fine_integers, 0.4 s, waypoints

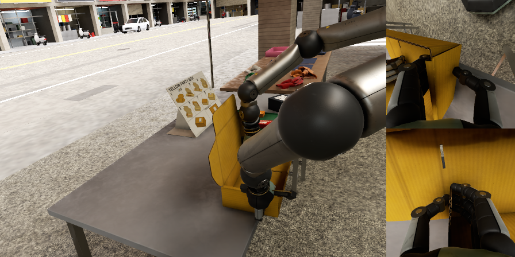R 551 -116 18, -13 0 -99, -1 100 0, 0, tips 0 -8 142, 23 9 145, 0 7 144, -23 4 142. L 467 133 33, 5 -52 -85, -3 85 -52, 24, tips 0 13 138, 23 -30 147, 0 -29 147, -23 -29 148. Base. Camera 297 831 614, 45 -80 -39, -89 -45 -9
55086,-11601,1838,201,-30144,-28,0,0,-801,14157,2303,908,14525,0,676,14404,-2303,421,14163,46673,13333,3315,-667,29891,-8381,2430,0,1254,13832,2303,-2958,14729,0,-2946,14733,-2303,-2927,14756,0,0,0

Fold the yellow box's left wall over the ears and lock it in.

54857,-11903,620,160,-29970,63,0,0,1482,12821,2303,-479,13857,0,-433,13953,-2303,-442,13999,46671,13156,4425,-683,30343,-6887,2351,0,1110,13643,2303,-2975,14722,0,-2974,14727,-2303,-2965,14744,6,1,1
